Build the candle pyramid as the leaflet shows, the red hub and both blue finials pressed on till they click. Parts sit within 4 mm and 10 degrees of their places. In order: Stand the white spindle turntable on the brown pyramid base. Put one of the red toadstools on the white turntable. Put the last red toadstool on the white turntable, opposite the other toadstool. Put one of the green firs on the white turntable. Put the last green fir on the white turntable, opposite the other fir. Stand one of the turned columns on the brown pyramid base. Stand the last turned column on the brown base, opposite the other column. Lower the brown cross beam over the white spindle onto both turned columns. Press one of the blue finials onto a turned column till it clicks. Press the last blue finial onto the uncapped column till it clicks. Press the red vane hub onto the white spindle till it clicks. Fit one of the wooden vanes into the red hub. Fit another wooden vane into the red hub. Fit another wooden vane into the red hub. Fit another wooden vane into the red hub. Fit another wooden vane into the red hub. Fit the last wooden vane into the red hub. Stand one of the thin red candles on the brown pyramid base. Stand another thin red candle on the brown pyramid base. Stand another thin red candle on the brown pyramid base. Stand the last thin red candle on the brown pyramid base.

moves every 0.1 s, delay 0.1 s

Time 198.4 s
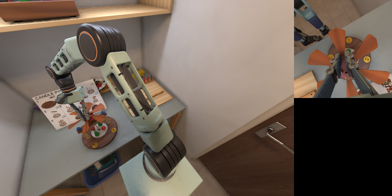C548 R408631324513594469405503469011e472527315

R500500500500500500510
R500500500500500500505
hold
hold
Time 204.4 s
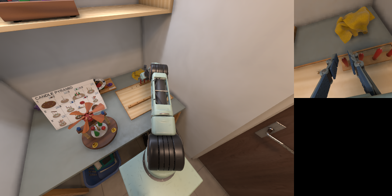C548 R483673474461571559584501554030e515575358

R500514500
R500506500
hold
hold
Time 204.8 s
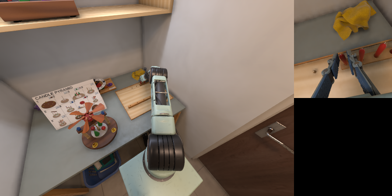C548 R483678474462571559584501554024e515581358

R500500500500500500485
hold
hold
hold
hold
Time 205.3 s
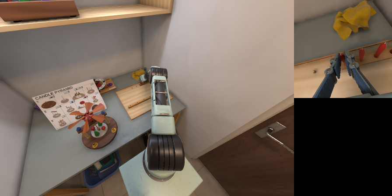C548 R483678474462571559584501554013e515581358

R500500500500500500496
R500500500500500500504
hold
hold
R500493500
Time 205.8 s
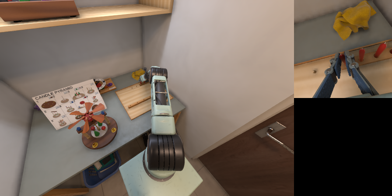C548 R483678474462571559584501554013e515581358

R500485500
R498477498
R494472495500501500500
R484468486500504500500e489458491
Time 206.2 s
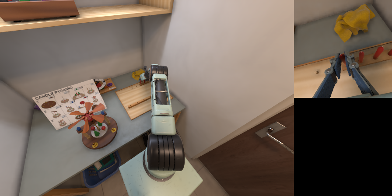C548 R482671473462571559585501553013e515573357

R473467476500506500500
R465470469500507499500
R465476467499507499500
R462479466499506500500
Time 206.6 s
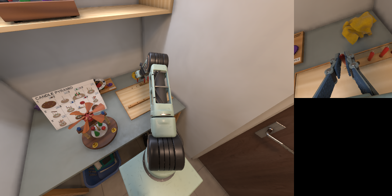C548 R471658463468570563589500546013e510553350

R461481465499506500500
R461481465499507500500
R461481465500507500500e480475482
R461481465500507500500e479478481
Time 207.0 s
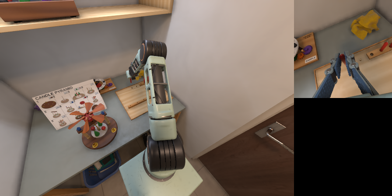C548 R456650450473571565593501538013e505543345

R462481465500507500500e475479479
R461481465499507500500e472481478
R461481465499507500500
R463481466500507500500
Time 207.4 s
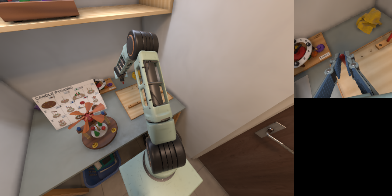C548 R438640433481571568597501526013e493532334

R461480466500507500500
R461480466500507500500
R462481466500507500500
R461481465500507500500
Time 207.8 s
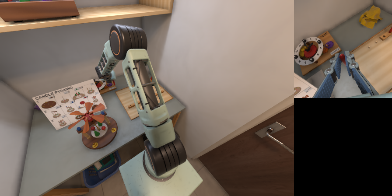C548 R423633420487570570599501517013e486529327

R462481466500507500500
R462482466500507500500
R462483466500507500500
R462485464500507500500
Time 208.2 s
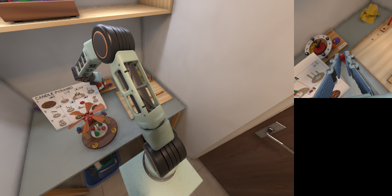C548 R405623403496571571600501505013e474529319

R463488463500507500500
R462491462500506500500
R462494461500506500500
R463499459500507500500
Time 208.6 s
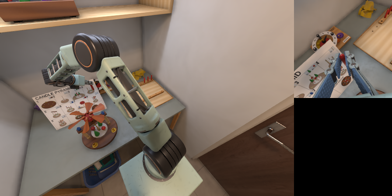C548 R391619389502571571600501496013e465532315

R465503459500507500500
R467508458500507500500
R469513458501507500500
R471519458501506500500
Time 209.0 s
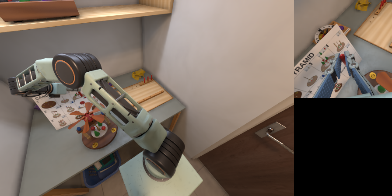C548 R374620368511571570599501484013e447546306

R474525459500506501500
R478530460500507501500
R482534462500507500500
R485537463500507500500
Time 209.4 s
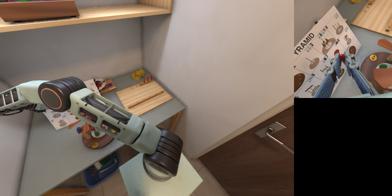C548 R364630352517571568597501475013e437558298

R489539465501506500500
R496541466501506500500
R503543468500507500500
R515541475500507500500
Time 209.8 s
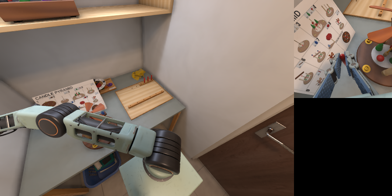C548 R360649335525570567593501464013e427581285

R525538482500506501500
R532531491499506501500
R534523498499505500500
R526513502499503500500
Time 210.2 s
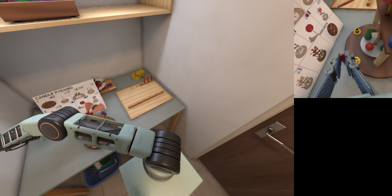C548 R371665328530570564590502456013e429576290

R517507502499502500500
R508502501
R502501500
hold
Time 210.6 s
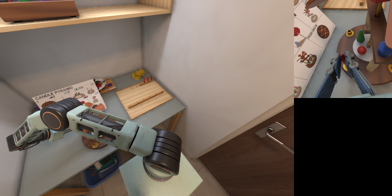C548 R377668329531571563589502454013e430573293

hold
R500501500
R500504500500500499500
R500505500
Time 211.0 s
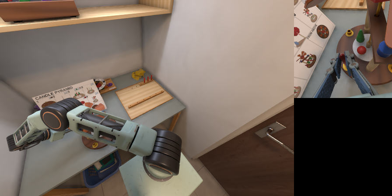C548 R377668329532571563589501454013e430574292

R499506500
R499506500
R500506500
R500505500
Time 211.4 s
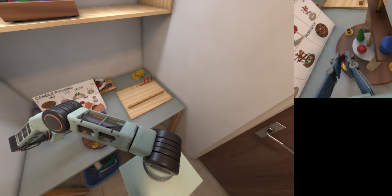C548 R377671329532571563589501453013e430576292

R500506500
R500507500
R500507500
R500507500
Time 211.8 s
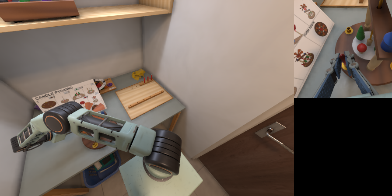C548 R377673329532570563589501454013e429578292

R500507500
R500507500
hold
R500504500
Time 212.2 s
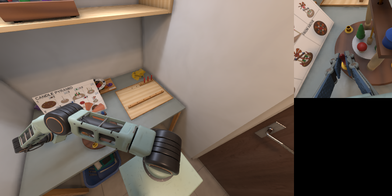C548 R377674329532570563589501454013e429579292

hold
hold
R499501500500500500500
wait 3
R500500500500500500500
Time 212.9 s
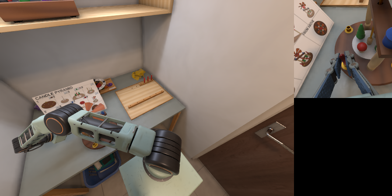C548 R377674329533570564589501454013e429580291

hold
hold
hold
R500500500500500500511
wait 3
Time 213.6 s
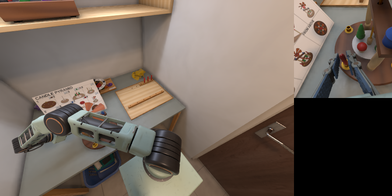C548 R377674329533570564589501454024e429580291

R499500499
R496500493499500501500
R492498485
R488494479
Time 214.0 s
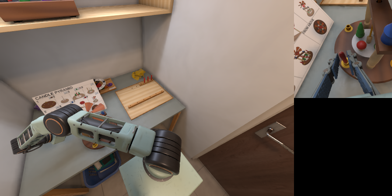C548 R376674327532571563589501453024e429580291

R487490479
R487483492
R489477508500499500500
R492472527499498500500
